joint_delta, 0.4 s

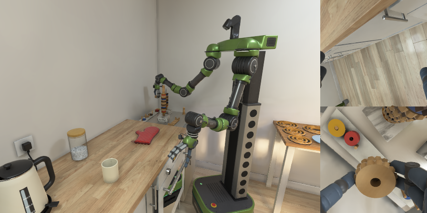R joints 46 36 81 -17 -80 -156, 501 -704 1073, 1 0 -100, -29 96 -1, 44, tips 0 -30 145, 12 31 146, -12 31 147. L joints 26 14 99 0 -110 0, 583 463 982, 61 29 -74, -66 -32 -68, 126, tips 0 75 145, 12 -74 147, -12 -74 147. Torso joints 713. Base. Camera 826 1223 1513, -18 -94 -28, -98 19 -1

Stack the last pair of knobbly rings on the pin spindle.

R516535631479332473485t500509498i500494499m500492499 B500500500
